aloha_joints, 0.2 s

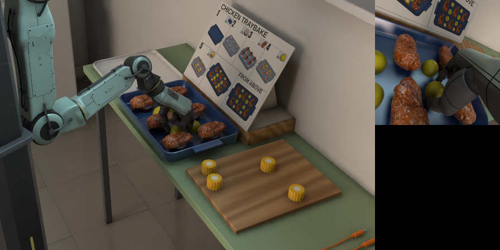R joints 8 -10 116 -27 -80 47, 468 -130 878, 0 0 -100, 56 -83 0, 24, tips 19 27 148, 20 86 150, 8 54 76, -13 51 67. Torso joints 745. Base. Camera -662 -1079 1900, 64 52 -56, 64 -77 2
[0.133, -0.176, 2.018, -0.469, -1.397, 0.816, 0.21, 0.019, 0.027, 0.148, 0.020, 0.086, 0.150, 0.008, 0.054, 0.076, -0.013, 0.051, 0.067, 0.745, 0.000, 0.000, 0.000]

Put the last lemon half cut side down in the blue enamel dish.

[0.133, -0.176, 2.014, -0.469, -1.393, 0.818, 0.22, 0.019, 0.026, 0.148, 0.020, 0.087, 0.150, 0.008, 0.053, 0.076, -0.013, 0.051, 0.068, 0.745, 0.000, 0.000, -0.001]
